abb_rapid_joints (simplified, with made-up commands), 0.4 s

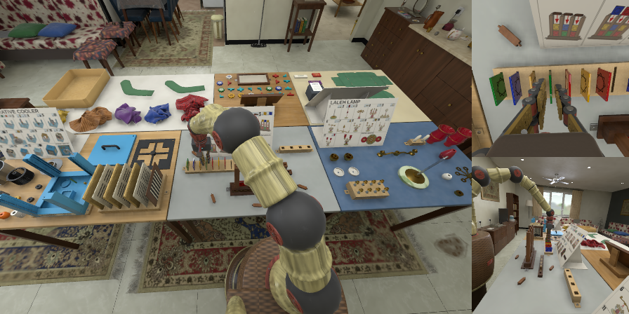R joints -33 37 28 70 1 46 29, 573 374 75, 0 0 -100, 6 -100 0, 16. Torso joints 230. Base. Camera 5 199 915, 58 0 -81, 1 -100 0
MoveAbsJ [-33.0,36.8,28.0,69.9,1.1,46.2,28.7], v10, fine, tool0;
g_MoveTo 16.0;
Set_torso [229.8];
Set_base [0.0,0.0,0.0];

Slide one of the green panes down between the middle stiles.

g_MoveTo 0.0;
Set_base [0.0,0.1,0.0];
